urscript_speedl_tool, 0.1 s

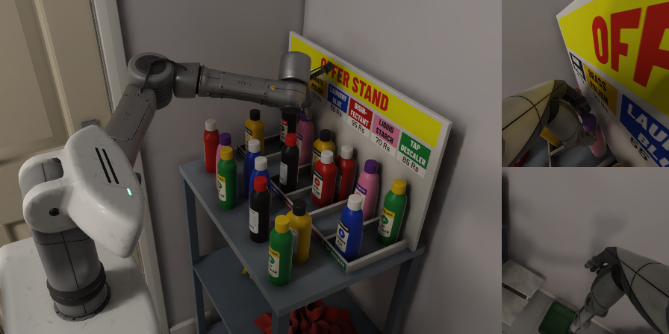R 387 391 166, 0 100 0, 89 0 45, 104, tips 9 -10 133, 25 112 135, 7 113 135, -11 113 131. L 158 645 1193, 35 93 12, 33 0 -94, 39, tips 14 -22 134, 26 -78 136, 7 -78 136, -10 -43 71. Base. Camera 826, 0 58 82, 100 0 0

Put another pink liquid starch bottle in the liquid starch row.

speedl(in_tool([0.000, 0.000, 0.000, 0.00, 0.00, 0.00]), a=5) # right
rq_move(0) # right
set_thumb([0.000, 0.000, 0.000]) # right
set_index([0.000, 0.000, 0.000]) # right
set_middle([0.000, 0.000, 0.000]) # right
set_ring([0.000, 0.000, 0.000]) # right
speedl(in_tool([-0.010, -0.001, 0.034, 0.00, 0.00, 0.00]), a=5) # left
rq_move(201) # left
set_thumb([0.008, -0.030, 0.000]) # left
set_index([0.000, 0.015, -0.005]) # left
set_middle([0.000, 0.011, -0.005]) # left
set_ring([0.000, 0.000, 0.000]) # left
set_base([0.000, 0.000, 0.00])
